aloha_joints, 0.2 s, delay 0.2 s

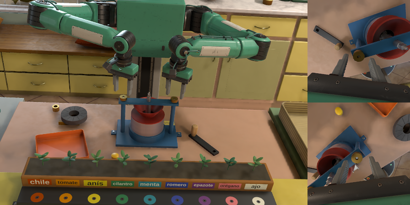R joints 109 32 -102 101 -75 86 95, 568 -112 1001, 0 0 -100, -47 -88 0, 50. L joints 94 30 -83 100 95 -98 -138, 570 99 995, -1 0 -100, -47 -88 0, 50. Torso joints 563. Base. Camera 1823 -74 1791, -83 6 -56, 3 100 6
[1.646, 0.531, -1.455, 1.748, 1.664, -1.716, -2.407, 0.46, 1.909, 0.557, -1.779, 1.770, -1.301, 1.493, 1.665, 0.45, 0.563, 0.000, 0.000, 0.000]

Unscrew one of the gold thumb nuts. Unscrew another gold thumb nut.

[1.646, 0.531, -1.455, 1.748, 1.664, -1.715, -2.407, 0.46, 1.898, 0.549, -1.783, 1.766, -1.312, 1.480, 1.674, 0.45, 0.563, 0.000, 0.000, 0.000]
